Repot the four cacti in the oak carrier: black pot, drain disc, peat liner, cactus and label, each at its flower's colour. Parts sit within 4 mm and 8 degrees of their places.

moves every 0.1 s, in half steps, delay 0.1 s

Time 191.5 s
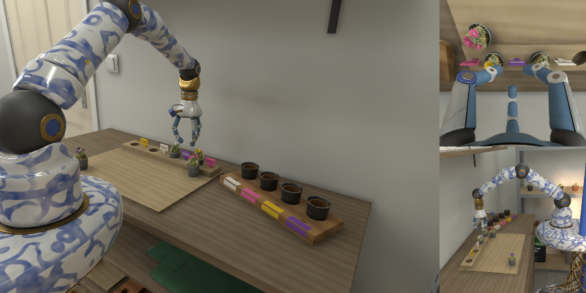C519 R470580497500600500455500589042t500471647i525514646m475514646e438483431

R452504527500498500500
R472508515
R487506506
R494502503
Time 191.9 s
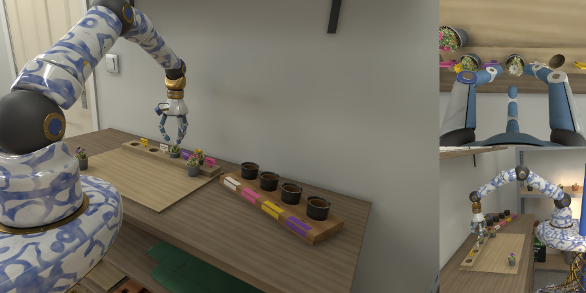C519 R461581502500600499454501589043t500471647i526514646m475515646e434484433

hold
hold
hold
R498510500502502500500
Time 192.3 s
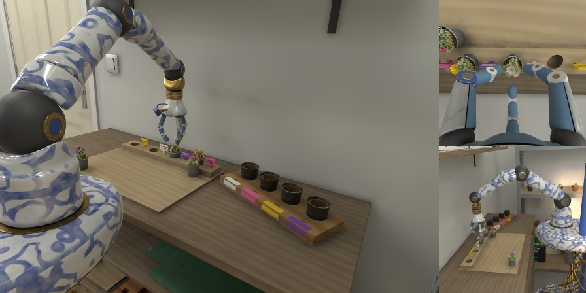C519 R461582502500600500454500589043t500471647i526514646m474515646e434484433

R496524501502506500500
R496530501
R498528500
R498524500
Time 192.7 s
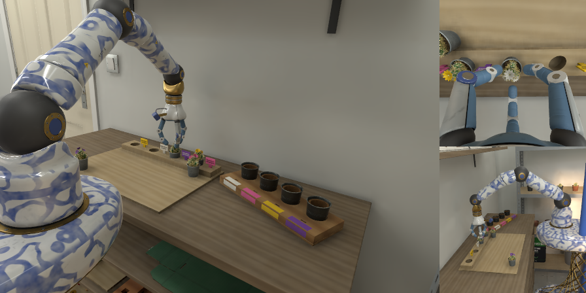C519 R460587503500600500456500590043t500471647i526514646m474515646e434486435

R500520500
R500512500e493508507
Re493504505
hold
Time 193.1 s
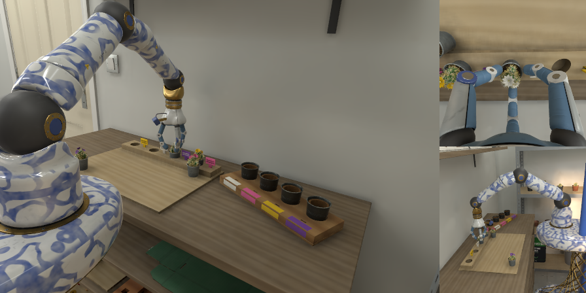C519 R460590503500600500456500590043t500471647i526514646m474515646e434488436

R500498500500502500500t500504499i498499500m502499500
Rt500506499i496498500m504498500
R500500500t500506500
Rt500504500i496498500m504498500
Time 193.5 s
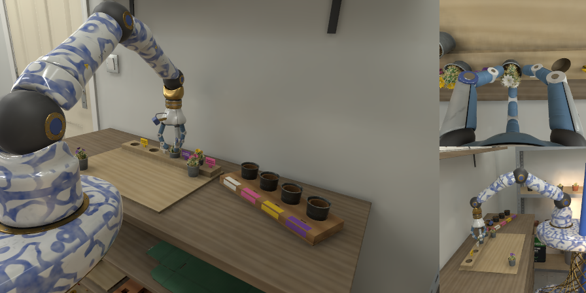C519 R460590503500600500457500590035t500476646i523513646m477513646e434488436

Rt500504500i496498500m504498500
Rt500505500i496498500m504498500
Ri496498500m504498500
Rt500504500i496498500m504498500
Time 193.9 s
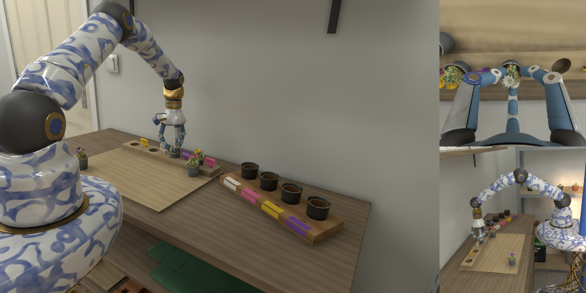C519 R460590503500600500457500590026t500481647i519511647m481511646e434488436

Rt500505500i496498500m504497500
Rt500499500i496498500m504497500
Rt500499500i496497500m499500500
Ri496497500m499500500
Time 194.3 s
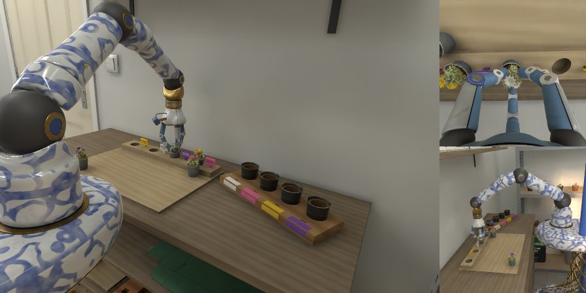C519 R460590503500600500457500590020t500481647i514508647m484510647e434488436

Ri496497500
Ri495498500
Rt500502499i498499499m502499499
Rt500505498i496498498m505497498
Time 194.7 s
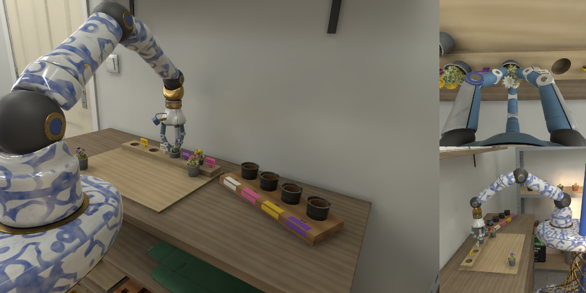C519 R460590503500600500457500590019t500481647i511507647m483510647e434488436

hold
Rm505497498
hold
Ri497497498
hold
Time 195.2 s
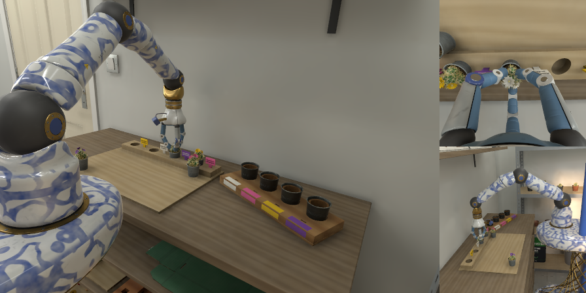C519 R460590503500600500457500590017t500482647i511506647m484509647e434488436

R500496500
R500484500
R500470500
R500460498
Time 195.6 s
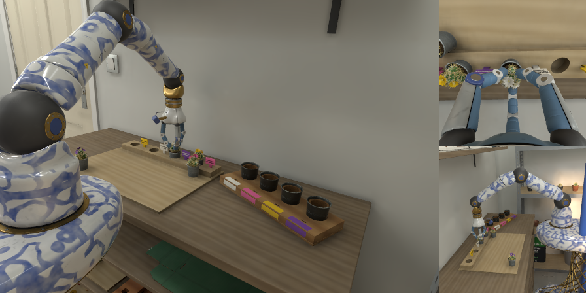C519 R460587503500600500457500590017t500482647i511506647m484509647e433486435

R502454498
R506448497
R513442494
R531444482
